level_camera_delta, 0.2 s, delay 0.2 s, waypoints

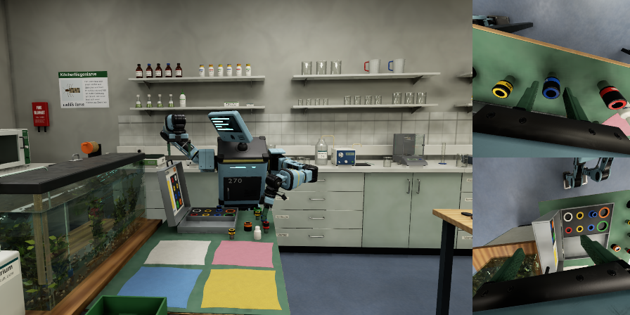R -351 194 1852, 0 100 0, 100 0 4, 110. L 148 530 1640, -26 96 1, -6 -1 -100, 49. Base. Camera 579, 0 12 99, 100 1 0

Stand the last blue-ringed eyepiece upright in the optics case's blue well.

R500500500 L500507500501500500500
